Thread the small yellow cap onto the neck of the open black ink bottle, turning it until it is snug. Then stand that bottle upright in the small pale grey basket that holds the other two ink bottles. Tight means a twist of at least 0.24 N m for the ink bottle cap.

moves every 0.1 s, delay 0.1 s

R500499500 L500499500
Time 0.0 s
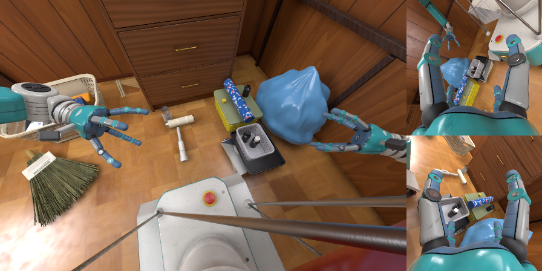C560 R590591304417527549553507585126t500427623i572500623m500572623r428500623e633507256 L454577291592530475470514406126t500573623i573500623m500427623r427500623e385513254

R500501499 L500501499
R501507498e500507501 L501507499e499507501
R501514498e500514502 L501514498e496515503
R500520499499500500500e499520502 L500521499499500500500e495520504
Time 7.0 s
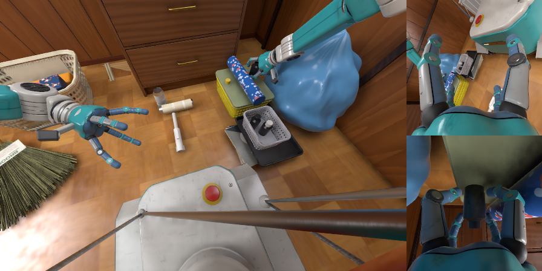C560 R562609405477579557414456525059t500464623i536500623m500536623r464500623e574512326 L450576292592530474468514406126t500573623i573500623m500427623r427500623e372510263

Rt500511500i489500500m500489500r512500500
Rt500502499i496500499m500496499r504500499
Rt500505498i491500497m500492497r508500497
Rt500507497i487500495m500488495r513500495
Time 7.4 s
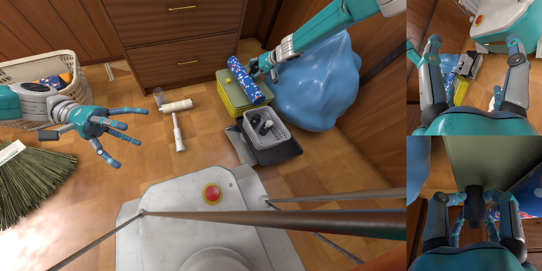C560 R562609405477579557414456525041t500472622i528500622m500527622r473500622e574512326 L450576292592530474468514406126t500573623i573500623m500427623r427500623e372510263

Rm500488496r512500496
R500498500m500490497
hold
hold
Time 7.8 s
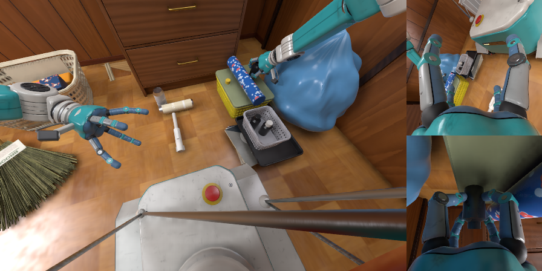C560 R562609405477579557414456525037t500474621i526500622m500525621r475500622e574512326 L450576292592530474468514406126t500573623i573500623m500427623r427500623e372510263

R500489499499500499500
R500478498497499499500
R501464498495499498500
R501458493492500498500
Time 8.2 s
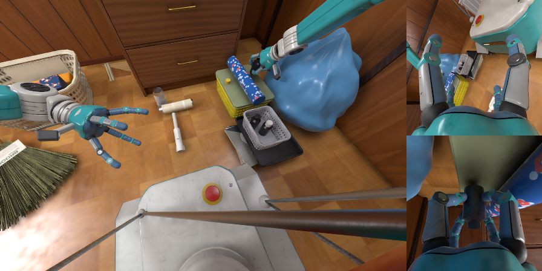C560 R562602404478582553413459526037t500474622i526500622m500525621r475500622e582500332 L450576292592530474468514406126t500573623i573500623m500427623r427500623e372510263

R496458485492502498500
R489465474492503498500
R481480466494505498500e509470505
R475491463498508499500e510491498
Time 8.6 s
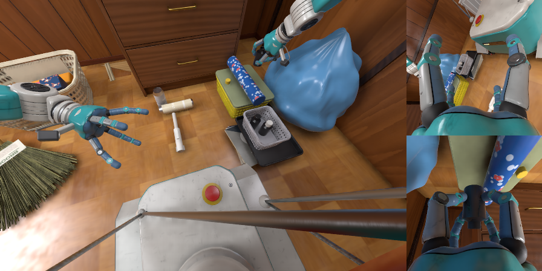C560 R557588394483587546413465534037t500474622i526500622m500525621r475500622e589480337 L450576292592530474468514406126t500573623i573500623m500427623r427500623e372510263

R472498461500508500500
R471498462500508500500
R471498463500508500500
R471501462500508501500
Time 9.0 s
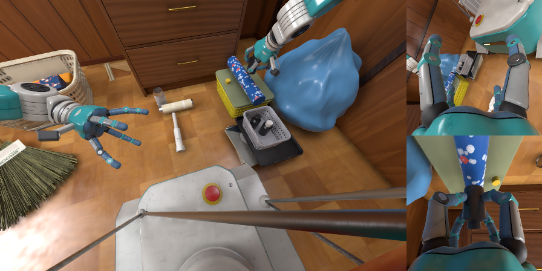C560 R547587380488587547417465544037t500474621i526500622m500525621r475500622e592481335 L450576292592530474468514406126t500573623i573500623m500427623r427500623e372511263

R475510465500507501500
R479522470500505500500e484527497
R488534480e482531495
R497540491e484533492
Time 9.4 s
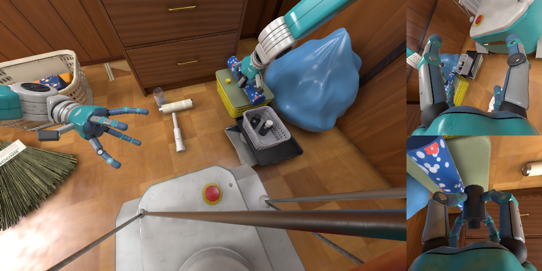C560 R536597366492587548421465551037t500474621i526500622m500525621r475500622e586494333 L450576293592530474468514406126t500573623i573500623m500427623r427500623e372510263

R501534497e488526492
R501519499
R501507500
R501502499
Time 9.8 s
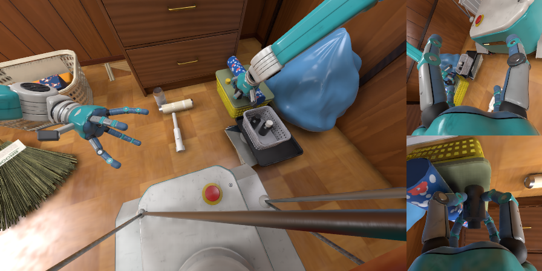C560 R536607365492587548421465551037t500474621i526500622m500525621r475500622e583501331 L450576293592530474468514406126t500573623i573500623m500427623r427500623e372510263

hold
hold
hold
R500500500
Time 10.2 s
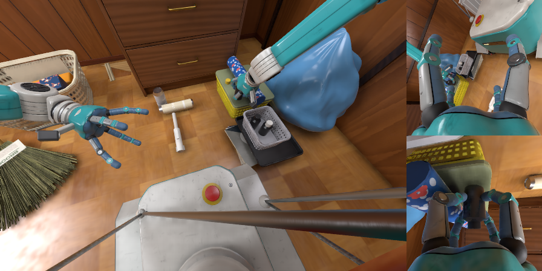C560 R537607365492587548421465551037t500474622i526500622m500525621r475500622e583501331 L450576292592530474468514406126t500573623i573500623m500427623r427500623e372510263

R500501500
R500502500
R500502500
R499503500
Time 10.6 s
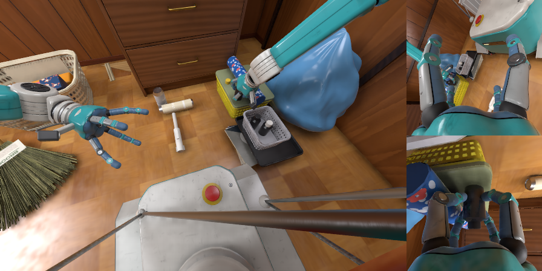C560 R537609365492588548421465551037t500474622i526500622m500525621r475500622e582503330 L450576292592530474468514406126t500573623i573500623m500427623r427500623e372510263

R499502500
R500502499
R500498500t500506498i489499496m501492498r508499497
hold
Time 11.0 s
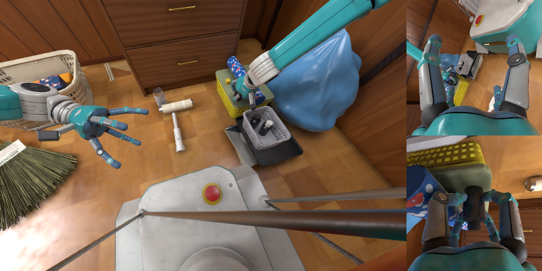C560 R536610365492587548421465551036t500474621i525500622m500524621r475500622e582503330 L450576292592530474468514406126t500573623i573500623m500427623r427500623e372511263

hold
hold
hold
hold
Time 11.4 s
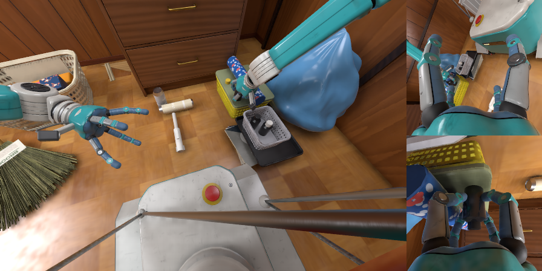C560 R536610365492587548421465551036t500474621i525500622m500524622r475500622e582503330 L450576292592530474468514406126t500573623i573500623m500427623r427500623e372511263

R501499500i491499497m501493498r508499498
Rt500503499i496500499m500497499r503500499
Rt500499500i501500500m500501500r499500500
R500498499t500498500i502500500m500502500r498500500
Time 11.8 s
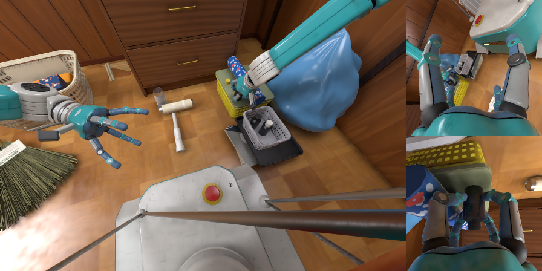C560 R536610365492587548421465551037t500474622i526500622m500525622r475500622e582503330 L450576292592530474468514406126t500573623i573500623m500427623r427500623e372511263

R500493499t500497500i503500500m500503500r497500500
R500484500500499499500t500496500i504500500m500504500r496500500
R500469501500497499500t500495501i506500501m500508501r493500501
R499458502500493497500t500495501i506500501r493500501
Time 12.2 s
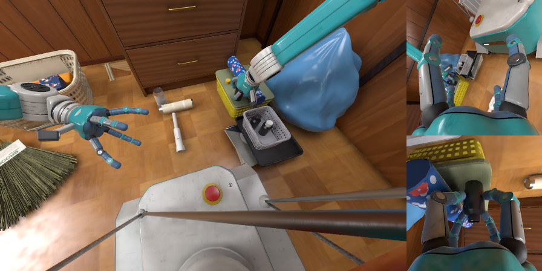C560 R536603365492588548420466550046t500469622i530500622m500529622r470500622e585498332 L450576292592530474468514406126t500573623i573500623m500427623r427500623e372510263

R497459508500484493500t500496501i505500501m500506501e504463515
R495467513499475490500e493462517
R495480515499471488500t500498500i502500500m500502500r498500500e485469516
R495490515499471488500m500502500
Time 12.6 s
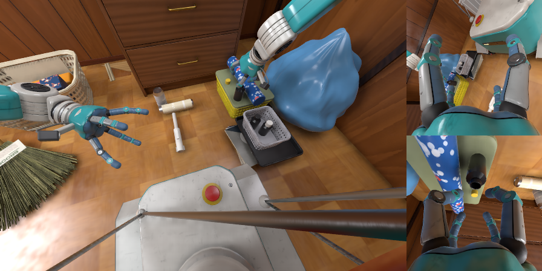C560 R535590369489589544405478521055t500466623i535500623m500534623r466500623e583483338 L450576292592530474468514406126t500573623i573500623m500427623r427500623e372511263

R495497516499471487500t500499500
R494498517499471487500
R494500517499471487500e471489509
R494500517499471488500e475494506
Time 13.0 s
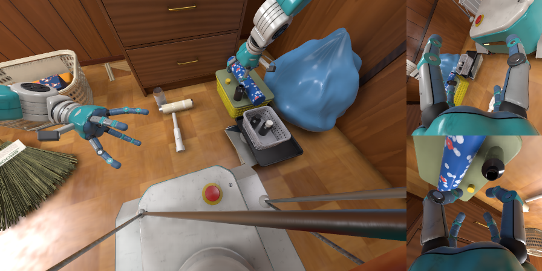C560 R533590377488592537402496479057t500465623i535500623m500536623r465500623e572477343 L450576292592530474468514406126t500573623i573500623m500427623r427500623e372511263

R494502516498471488500e475497504
R494503515499472488500e473500503
R495508513499476490500e471505501
R496511514500481492500e472511499
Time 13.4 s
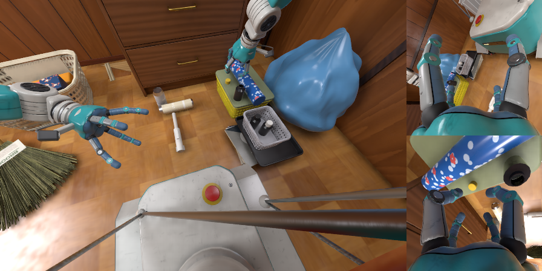C560 R530592383490595530419510442057t500465623i535500623m500536623r465500623e561477345 L450576292592530474468514406126t500573623i573500623m500427623r427500623e372510263

R495512515500483493500e479517496
R495513513500484493500e491524494
R496514511500485493500e501529492
R499512507499489495500e504526492
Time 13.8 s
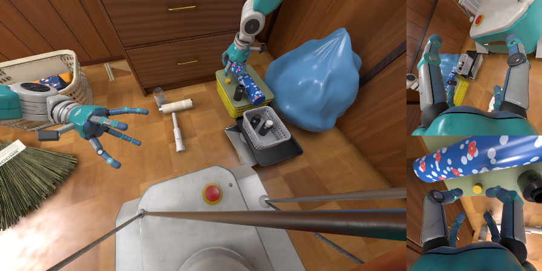C560 R528598389493596528437517425057t500465623i535500623m500536623r465500623e556486342 L450576292592530474468514406126t500573623i573500623m500427623r427500623e372511263

R500505503500494498500e502514495
hold
hold
hold
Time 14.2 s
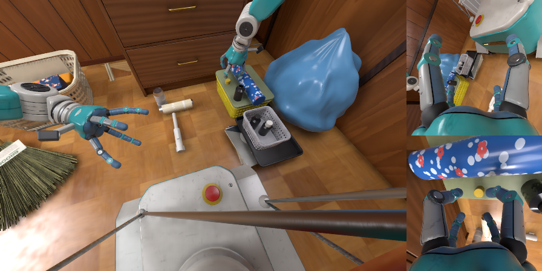C560 R528600390493596527441518421057t500465623i535500623m500536623r465500623e557489341 L450576293592530474468514406126t500573623i573500623m500427623r427500623e372511263

R500510502t500504500i495500500m500495500r504500500
R500522504
R501528502t500504500i495500500r504500500
R500523502500500499500t500504500i495500500m500495500r504500500
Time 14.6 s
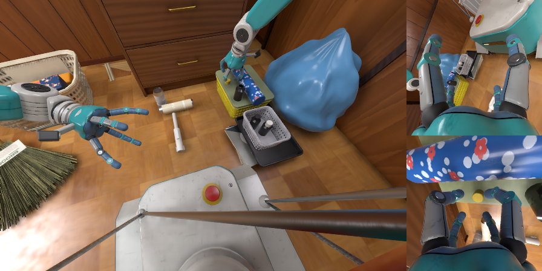C560 R528608391493596527441518421050t500468623i531500623m500532623r468500623e555501336 L450576292592530474468514406126t500573623i573500623m500427623r427500623e372511263

R501516500t500504500i495500500m500496500r504500500
R501509499t500504500i495500500m500496500r504500500
R500503500t500504500i495500500m500496500r504500500
R500501499t500504500i495500500m500496500r504500500
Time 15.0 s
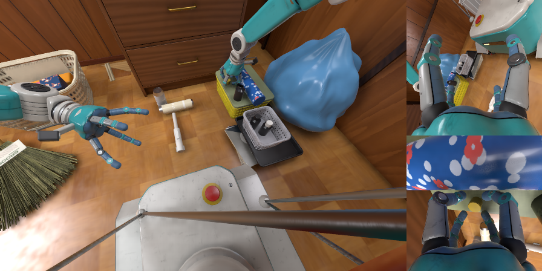C560 R528614391494596527441518421040t500473623i526500623m500527623r472500623e550510330 L450576292592530474468514406126t500573623i573500623m500427623r427500623e372511263

Rt500504500i495500500m500496500r504500500
R500499500t500504500i495500500m500496500r504500500
R500499500t500504500i495500500m500496500r504500500
Rt500504500i495500500m500496500r504500500
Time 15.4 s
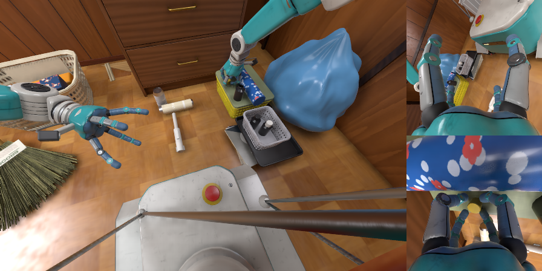C560 R528614391494596527441518421031t500478623i520500623m500523623r476500623e549511329 L450576292592530474468514406126t500573623i573500623m500427623r427500623e372511263

Rt500504500i495500500m500496500r504500500
Rt500504500i495500500m500496500r504500500
Rt500504500i495500500m500496500r504500500
Rt500504501i500500499m500500501r499500500
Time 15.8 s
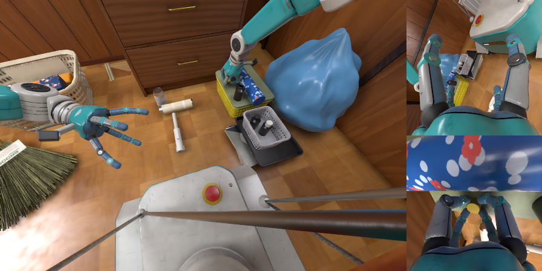C560 R528614391494596527441518421023t500482623i516500624m500519623r479500623e549511329 L450576292592530474468514406126t500573623i573500623m500427623r427500623e372511263

R500496500t500500499i497500499m500498499r502500499
R499487501t500503498i492500496m500493497r508500497
R499475500t500506496i487500494m500487494r513500495
R500461499t500508496i486500493m500486493r514500494e518446532
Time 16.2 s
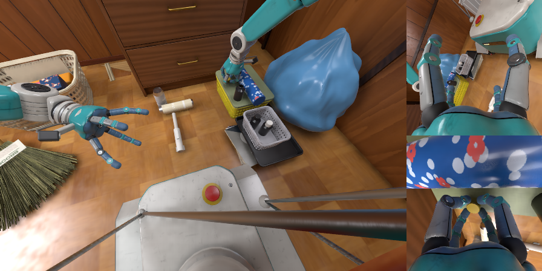C560 R528609392494596527441519421021t500483622i515500623m500518623r481500623e554503335 L450576292592530474468514406126t500573623i573500623m500427623r427500623e372511263

R502454496m500487494e519443528
R505455488498501500500e526449519
R508461477497500500500e532459511
R511475465496500500500e532472504
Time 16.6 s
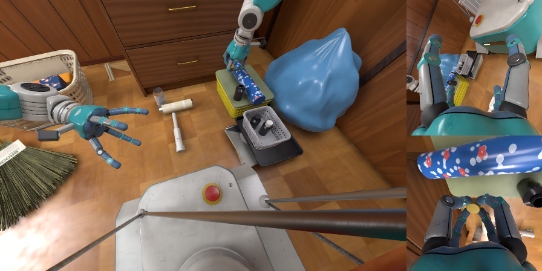C560 R530591386495597525441517421020t500484622i515500623m500518623r481500623e564481344 L450576292592530474468514406126t500573623i573500623m500427623r427500623e372511263

R513490458495500499500e528485499
R515504455495500499500e521497497
R514511459496500499500e515504496
R510513472e508509497
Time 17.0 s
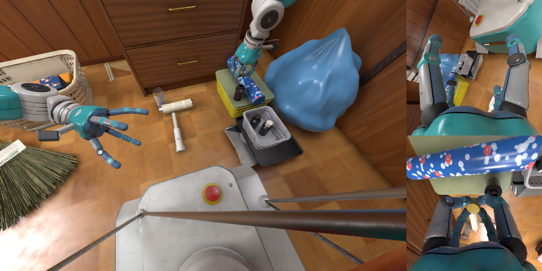C560 R535591370496598520441514420020t500484622i515500623m500518623r481500623e573477343 L450576292592530474468514406126t500573623i573500623m500427623r427500623e372511263

R505512486
R501506494
hold
R500499500
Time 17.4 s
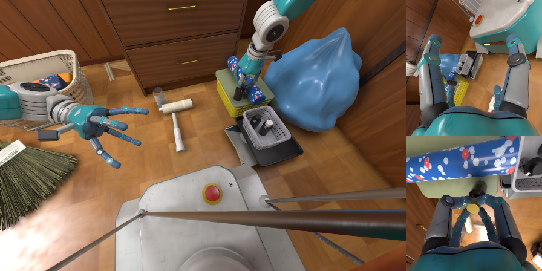C560 R537595365496598519441513420020t500484622i515500623m500518623r481500623e575480342 L450576292592530474468514406126t500573623i573500623m500427623r427500623e371510263

hold
hold
R502500500
R503500500
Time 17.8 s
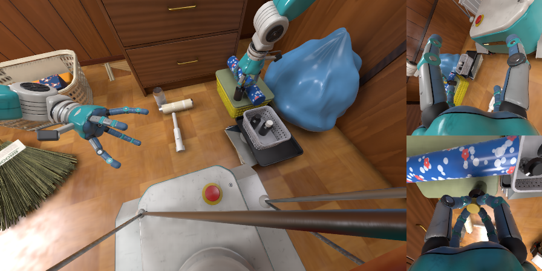C560 R537595365496598519441513420020t500484622i515500623m500518623r481500623e575480342 L450576292592530474468514406126t500573623i573500623m500427623r427500623e371510263

hold
hold
R500499500
hold
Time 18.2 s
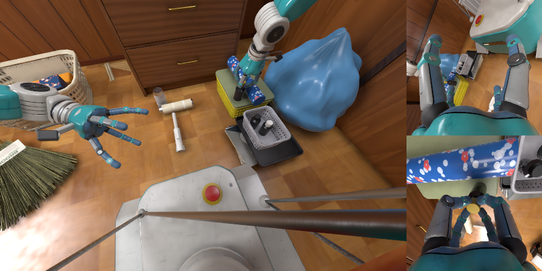C560 R538595365496598519441513420020t500484622i515500623m500518623r481500623e575480342 L450576292592530474468514406126t500573623i573500623m500427623r427500623e371510263

hold
R499499499
R498500499
R499501499
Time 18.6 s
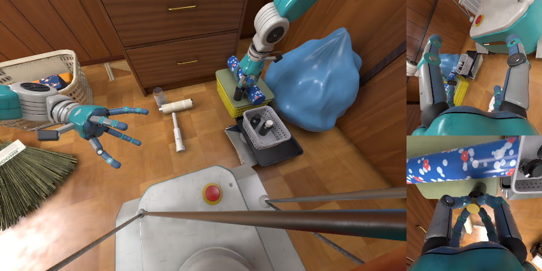C560 R537596365496598519441513420020t500484622i515500623m500518623r481500623e575481342 L450576292592530474468514406126t500573623i573500623m500427623r427500623e371510263

R500501500
R500501500
R500501500
hold
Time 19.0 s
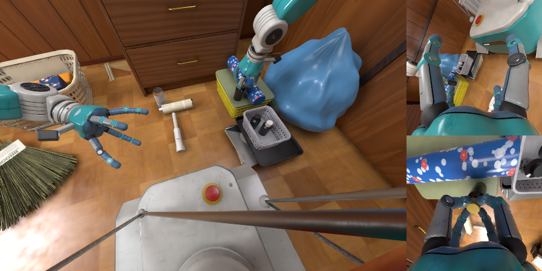C560 R537597365496598519441513420020t500484622i515500623m500518623r481500623e575482341 L450576292592530474468514406126t500573623i573500623m500427623r427500623e371510263

hold
hold
R500499499t500503498i494500497m500493497r507500497
R500500499t500499500i499500500m500499500r501500500
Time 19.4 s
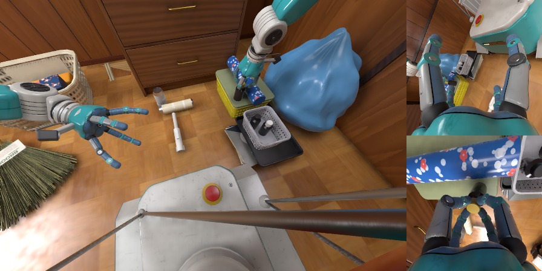C560 R538597365496598519441513420020t500484622i515500623m500518623r481500623e575482341 L450576292592530474468514406126t500573623i573500623m500427623r427500623e371510263

Rt500498500i501500500m500502500r499500500
R500499500499499500500t500497500i503500500m500503500r497500500
R500498500497497499500t500497500i504500500m500504500r496500500
R500498501495494498500m500503500e493498501
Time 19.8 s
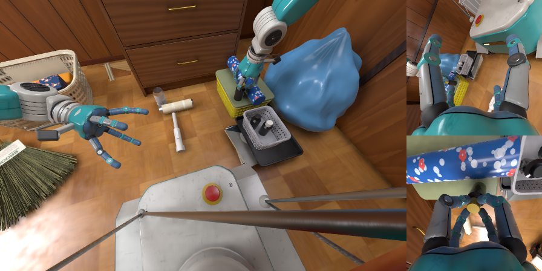C560 R537598364496599516443511419027t500481622i518500623m500521623r478500623e573482342 L450576292592530474468514406126t500573623i573500623m500427623r427500623e371510263

R500498502492490496500i502500500r499500500e493501501
R499499502490488496500t500498501i504500500
R498499501491489497500t500497501i504500500m500501500
R499498501494492498500
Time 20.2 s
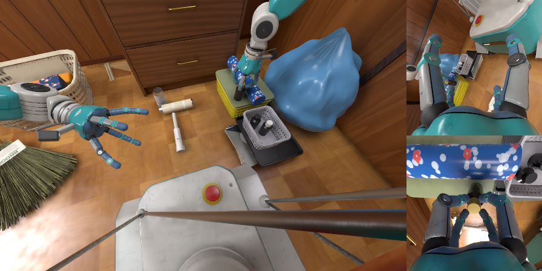C560 R537598365499600504456503410031t500478623i521500623m500523623r477500623e571483342 L450576292592530474468514406126t500573623i573500623m500427623r427500623e372510263

R500498500496496499500
Rr499500500
hold
R501499500
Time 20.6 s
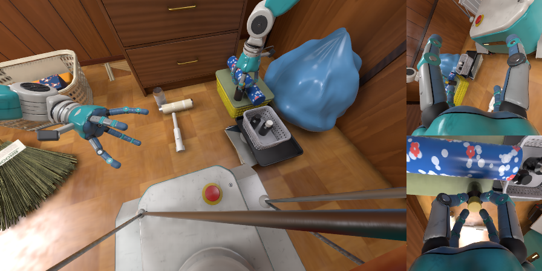C560 R537598365500600500459500409033t500477623i523500623m500523623r476500623e570483342 L450576292592530474468514406126t500573623i573500623m500427623r427500623e371510263

Rt500504500i495500500m500496500r504500500
Rt500505500m500495500r505500500
Ri495500500m500495500
Rt500505500i494500500m500495500r505500500
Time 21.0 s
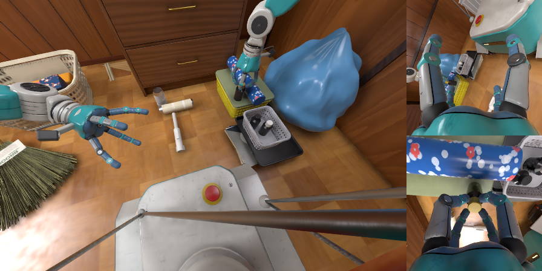C560 R537598365500600500459500409025t500481623i519500623m500520623r480500623e571484342 L450576292592530474468514406126t500573623i573500623m500427623r427500623e372510263

Rt500505500i494500500m500495500r505500500
Rt500505500i497500500m500499500r505500500
Rt500505498i492500496m500492496r507500497
Rt500514492i478500487m500478487r521500488
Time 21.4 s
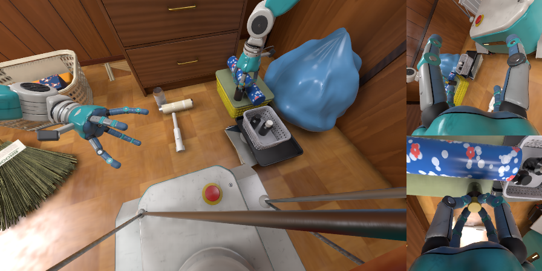C560 R537598365500600500459500409022t500484624i518500624m500519624r482500624e571483342 L450576292592530474468514406126t500573623i573500623m500427623r427500623e372510263

Rt500522485i467500476m500467477r531500477
Rt500518488i473500482m500473483r526500483
Rt500517489i474500483m500474484r525500484
Rt500517490r524500485
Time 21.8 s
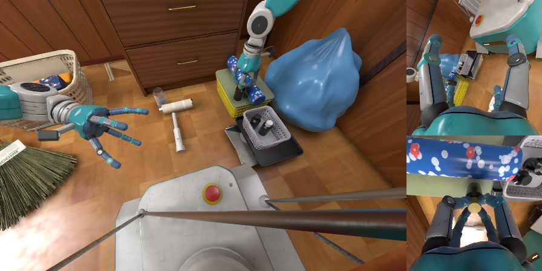C560 R537598365500600500459500409019t500485622i516500623m500517623r484500622e571484342 L450576292592530474468514406126t500573623i573500623m500427623r427500623e372510263

hold
hold
R500499500
R500501500
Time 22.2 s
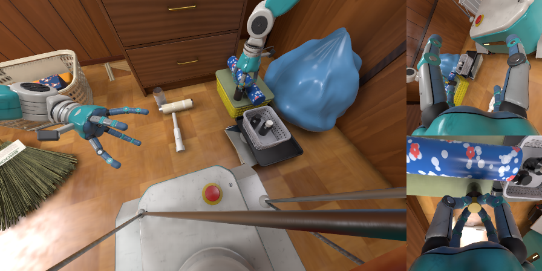C560 R537598365500600500459500409019t500485622i516500623m500517623r484500622e570484342 L450576292592530474468514406126t500573623i573500623m500427623r427500623e371510263

R500502499
R500503499t500518489i472500482m500472483r526500483
R501503499500506500500t500520487i470500479m500470479r529500480
R501502498500517500500t500523485i467500475m500467476r532500476
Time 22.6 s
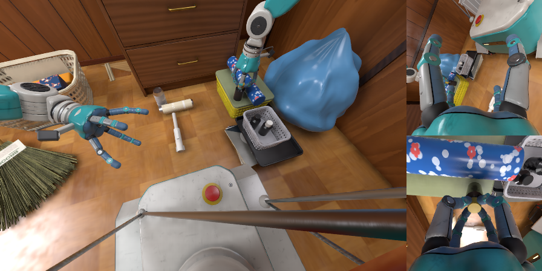C560 R537598366500600500456500410018t500485622i516500623m500517622r484500622e570484342 L450576293592530474468514406126t500573623i573500623m500427623r427500623e372510263

R501502498500529500500t500524484i466500474m500466475r533500475
R501502499500539500500
R501502498500545500500
R501502498500547500500
